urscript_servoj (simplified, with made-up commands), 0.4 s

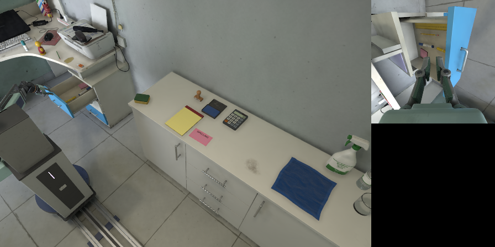R joints 32 74 33 45 -42 -57 -13, 487 -424 264, 0 -66 -75, 0 75 -66, 12. Torso joints 562. Base. Camera -1381 -8 1648, 42 -49 -77, -77 -64 -1
servoj([0.5579, 1.2830, 0.033, 0.045, -0.7413, -0.9938, -0.2280])
rq_move(223)
set_torso([0.562])
set_base([0.000, 0.000, 0.0000])

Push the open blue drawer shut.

servoj([0.3635, 1.0898, 0.058, 0.070, -1.0620, -1.0065, 0.2096])
rq_move(255)
